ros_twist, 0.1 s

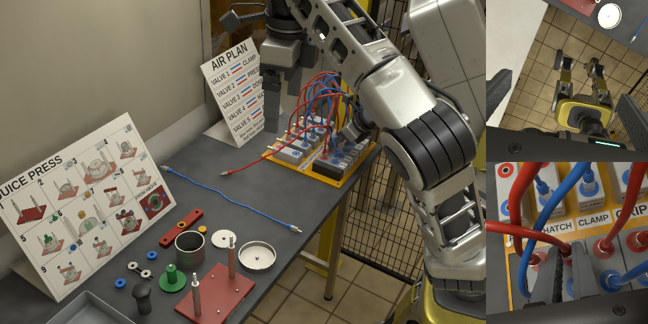R 364 -451 85, 60 -15 -79, -24 -97 0, 11. L 360 182 563, 0 0 -100, 0 -100 0, 110. Base. Camera 183 828 952, 28 -75 -60, -93 -36 0

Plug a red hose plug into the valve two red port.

right_twist: {linear: {x: 0.000, y: 0.000, z: 0.000}, angular: {x: 0.00, y: 0.00, z: 0.00}}
right_gripper: {position: 0.000}
left_twist: {linear: {x: 0.000, y: 0.000, z: 0.000}, angular: {x: 0.00, y: 0.00, z: 0.00}}
left_gripper: {position: 0.110}
cmd_vel: {linear: {x: 0.000, y: 0.000}, angular: {z: 0.00}}
